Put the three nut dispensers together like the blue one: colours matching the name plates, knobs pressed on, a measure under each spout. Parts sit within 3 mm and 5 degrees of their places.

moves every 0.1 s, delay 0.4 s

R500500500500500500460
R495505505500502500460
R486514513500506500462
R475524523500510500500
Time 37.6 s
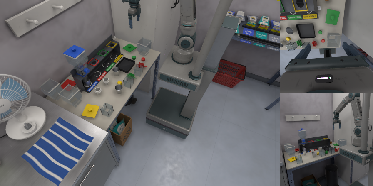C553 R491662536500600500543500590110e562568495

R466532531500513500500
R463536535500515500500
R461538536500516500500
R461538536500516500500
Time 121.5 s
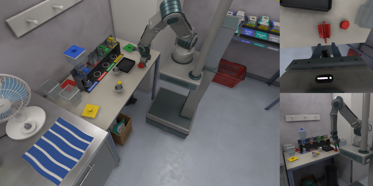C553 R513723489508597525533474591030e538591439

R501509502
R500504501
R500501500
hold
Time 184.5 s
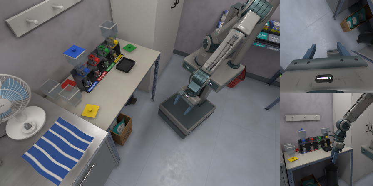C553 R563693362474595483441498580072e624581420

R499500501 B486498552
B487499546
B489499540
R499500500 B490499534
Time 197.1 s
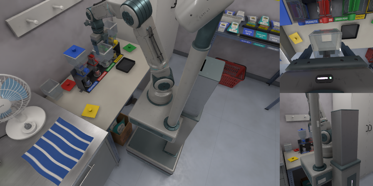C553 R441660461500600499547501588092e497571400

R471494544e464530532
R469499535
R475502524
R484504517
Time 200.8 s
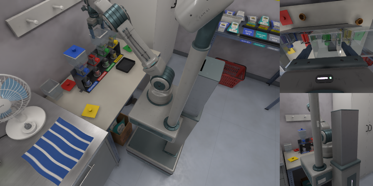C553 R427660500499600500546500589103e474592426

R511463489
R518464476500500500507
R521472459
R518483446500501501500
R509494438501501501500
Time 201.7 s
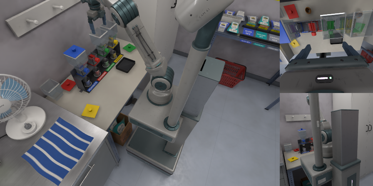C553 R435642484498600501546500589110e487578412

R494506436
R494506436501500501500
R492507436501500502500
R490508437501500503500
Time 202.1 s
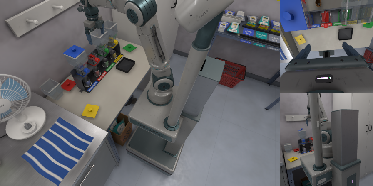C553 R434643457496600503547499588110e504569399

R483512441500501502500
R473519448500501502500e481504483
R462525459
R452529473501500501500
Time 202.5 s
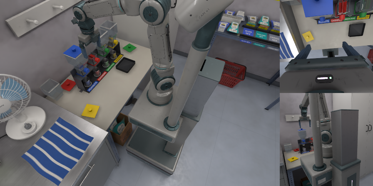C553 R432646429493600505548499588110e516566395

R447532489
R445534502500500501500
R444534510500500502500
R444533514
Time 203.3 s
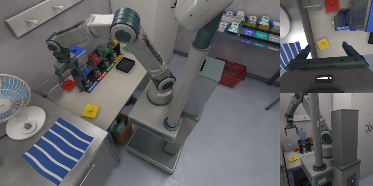C553 R398667405490599507549499587110e485578382

R447532514
R452529513500500502500
R460523511
R472516509
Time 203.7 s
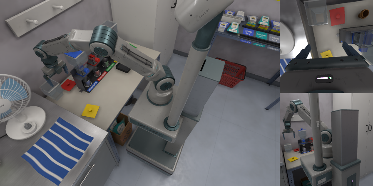C553 R375681410489599507549499587110e462596385

R482510507
R489506505
R493503503
R497502502
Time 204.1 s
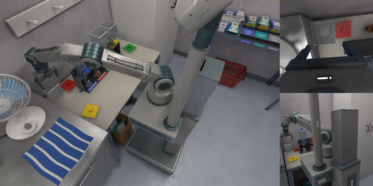C553 R355694414488599507549500587110e446619392

R499501501
hold
hold
R497510502500499500500
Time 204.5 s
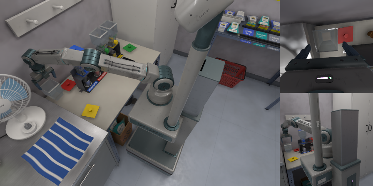C553 R349697416488599507549500587110e442629396

R495521503500498500500
R495525503
R496520501
R499512500
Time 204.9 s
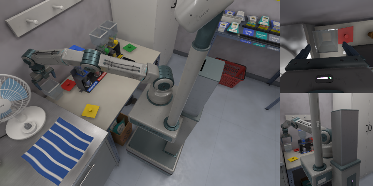C553 R349698416488599506549500587110e442630396

R500506500
hold
R500500500
R500500501500500500477
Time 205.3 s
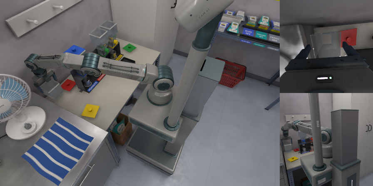C553 R347707417488599506547500588110e440637398

R500500501
hold
hold
hold
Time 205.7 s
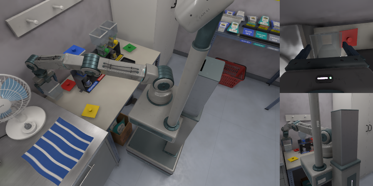C553 R347708417488599506547500588110e440638398

R500500500500500500494
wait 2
R504485499
R509471498
R522462496e516451482
R535465494e525439476
R544465492
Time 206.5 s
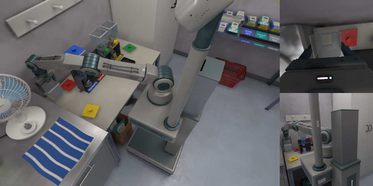C553 R347708417488599506547500588092e440638398

R551464490
R555463490
R556462490
R556462490
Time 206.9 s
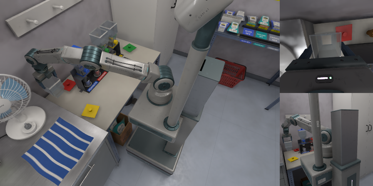C553 R355695416487599506547500588092e447619391

R555463490
R555463490
R555462490
R555461493
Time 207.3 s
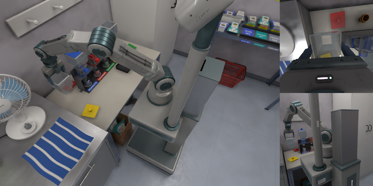C553 R377680411487599507547500588092e465593384

R554461498
R552460507
R549459518
R542460530500500499500
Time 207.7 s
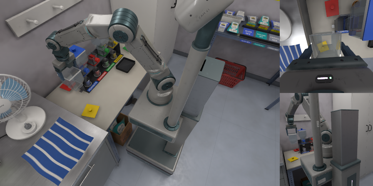C553 R400664407487599507547500588092e489576384

R535462542
R526466551
R519469556500500500500
R512475561
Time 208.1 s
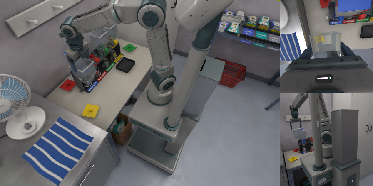C553 R423647409487599507547500588092e515566392

R505483564
R494495563
R482509558e442511497
R471523550
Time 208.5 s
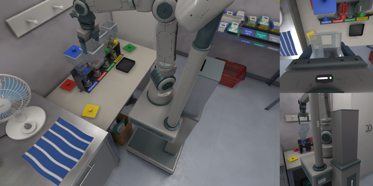C553 R435633429487599506547500588092e526565398

R462534539
R461538530
R464537524
R472530517
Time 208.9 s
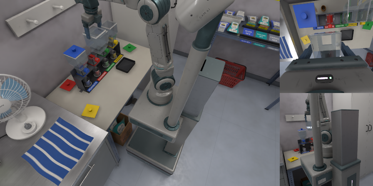C553 R433630456488599506547501588092e510568398

R481522511
R490514505
R496509502
R498506500
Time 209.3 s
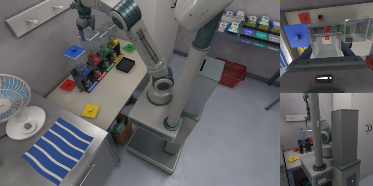C553 R418645470488599506547500588092e486577403

hold
R500500500
hold
hold
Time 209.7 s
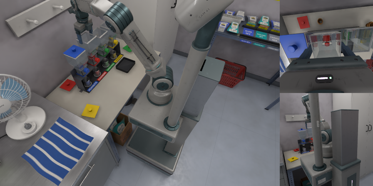C553 R413653473488599506547500588092e479582405

hold
R500501500
R499503500
R499505501
R499505501501500500500
R500505501
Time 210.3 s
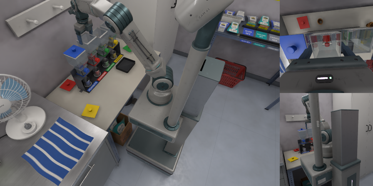C553 R412654473488599506547500588092e479582406

R500505500
R500505500
R500505500
R501505500
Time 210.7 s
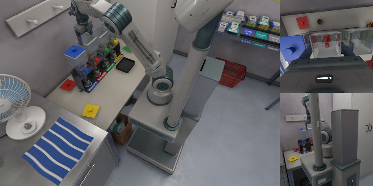C553 R412656474488599507547499588092e478582406

R501506500
R500505500
R500505500
R500504500
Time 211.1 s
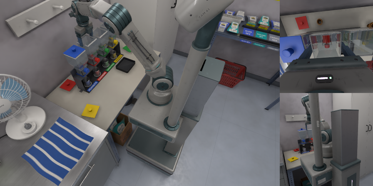C553 R412658474488599507547499588092e478583406

hold
hold
R500500500
hold
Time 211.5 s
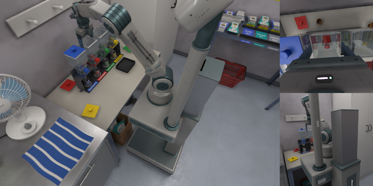C553 R412661474488599507547499588092e477583406

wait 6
R500500500500500500511
hold
hold
hold
R500497500
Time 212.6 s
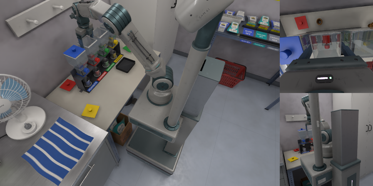C553 R412661474488599507547499588092e477583406

R501485499
R500473497501500500500
R490470491505502501500
R477475484510504502500
R465484478513505503500
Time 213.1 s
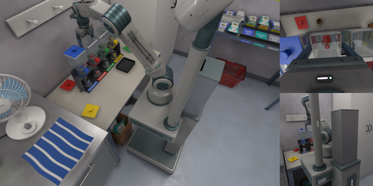C553 R412660474488599507547499588103e477583406

R459492475515505503460
R457496475515506503460
R458498473514508504460e478518466
R460501471511512506480
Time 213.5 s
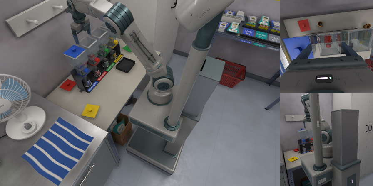C553 R408649470487598515549494587103e479581401

R461504469508516508500
R463508468504520510500
R465512466501523511500
R466514465499525512500
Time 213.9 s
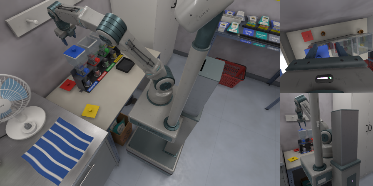C553 R390647459484592536558479579061e472586389

R468517466498525512500
R472526472498523511500
R478536480499519509500
R487545491499513506500
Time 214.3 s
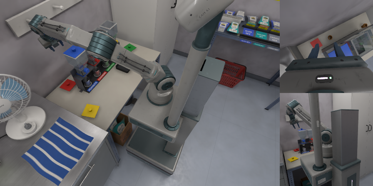C553 R374650445484587547580483558050e462598378

R495549500499508503500
R500550505499506501500e490523495
R501551507499504500500e491524495
R501551507500503500500
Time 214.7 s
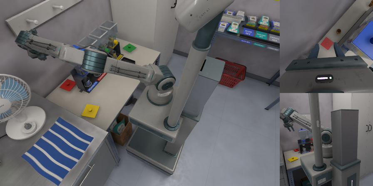C553 R362661433488586550596498528050e452612374

R502550507500504500500
R502550507499504500500
R501550507499504500500
R501549507500504500500
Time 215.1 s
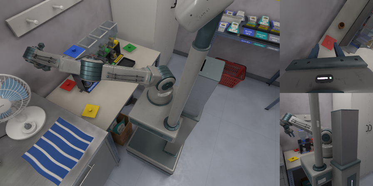C553 R361682434490586550598500518050e448623372

R501544505500503500500
R501534504500502500500
R501522503500502500500
R501514502
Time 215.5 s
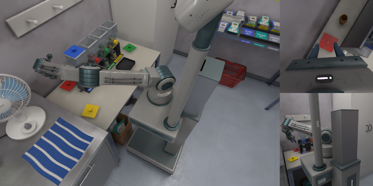C553 R362704437494586550599500512050e444633373

R500508501
R500504501
hold
R500500500
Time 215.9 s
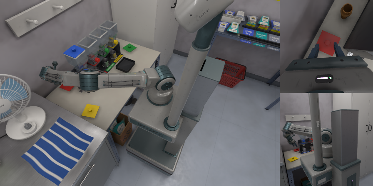C553 R362719439496586550600500508050e441642374

hold
hold
R501510504499498500500
R502520507499496500500
R502523509500497500500
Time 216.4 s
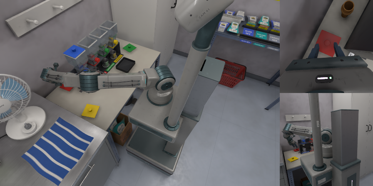C553 R362722439496586550600500508050e441644375

R500519507
R500512504
R500505502
hold
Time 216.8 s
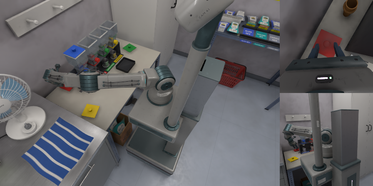C553 R362727441495587549599500511050e440645376

R500500500500499500468
hold
hold
hold
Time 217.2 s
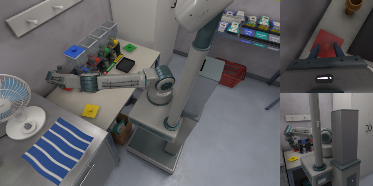C553 R362731442494587550599500512050e439648377

hold
R500499500500500500491
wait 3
R500486501
R501471500e502486495
R501458500e505478494
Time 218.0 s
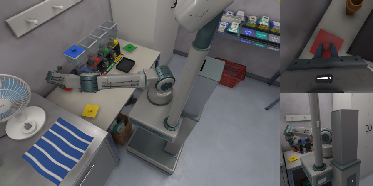C553 R362731442494587550599500513024e439648377

R500454499
R500451501500501500500
R501451500
R501450500502498499500
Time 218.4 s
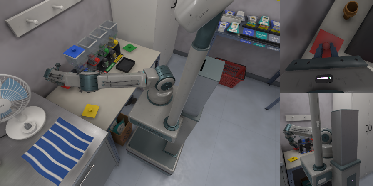C553 R363724442494587550599500513024e440645376

R501450501504496498500
R500450502507494496500
R500449502509492494500
R501449502512490492500
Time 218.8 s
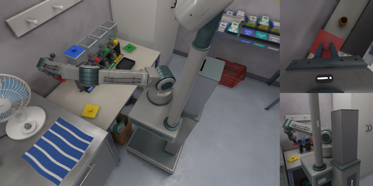C553 R362703442494586550599500512024e443634375

R501449502513489491500
R501449502513489491500
R501448503513489490500e505493494
R503449504512489489500
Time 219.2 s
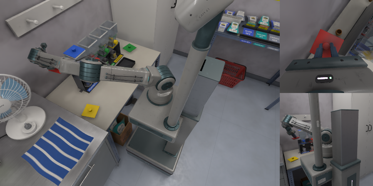C553 R362681443494581558597491522024e446625374

R507452506509488489500
R516460513503484491500
R526470519495481492500
R533482522489479494500
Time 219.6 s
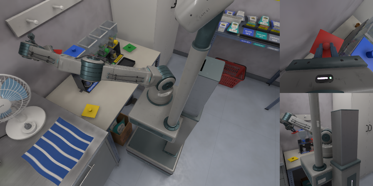C553 R363659444494569572590472535024e449620371

R535491524485478497500
R536496524485477499500
R537495523485477500500
R537495523486476502500
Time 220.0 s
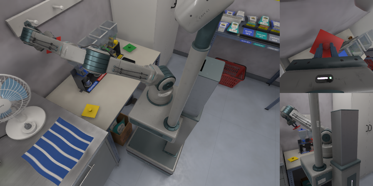C553 R371643450485570570574461555024e457607370

R536495522487475503500
R537499521489475503500
R536504519491476503500
R534511516492478502500
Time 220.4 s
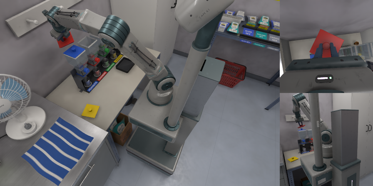C553 R386641460466583545550476583024e477584384

R531515513493481500500
R524515509494485500500
R517512506496489500500
R512508504498493500500
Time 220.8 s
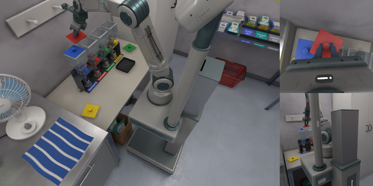C553 R402642469451586517518491598024e495573402

R507505502499496499500
R504502501499498499500
R501501501
hold
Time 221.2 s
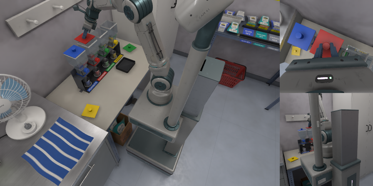C553 R411647473450586500498499600024e499572410

hold
hold
R500505501
R500510501501500500500
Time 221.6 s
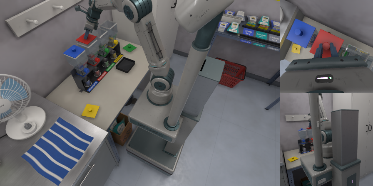C553 R413648473450587498496500600024e499573411

R500512501e495502499
R500509500e495501499
R500506499
R500503500
hold
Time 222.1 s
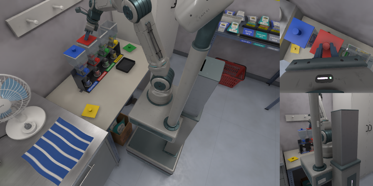C553 R412651473450587498496499600024e498573412

hold
hold
R500501500500500500516
hold
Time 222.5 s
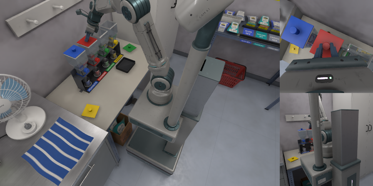C553 R412653473450587498496499600024e497573411

hold
hold
R503493500
R508479500
R516471493500499499500
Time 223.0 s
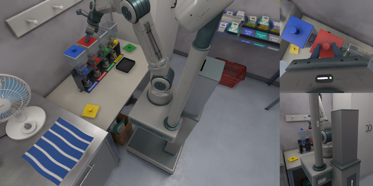C553 R412654473450587498496500600040e497573411

R525474480501498497500
R527489464502497495510
R524508451502497493500
R517526446502496492500
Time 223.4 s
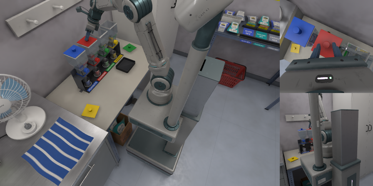C553 R415648473450587498496499600040e499572411

R507538448502496491500
R500545451502496491500
R495549453501496491500
R494549455501496492500
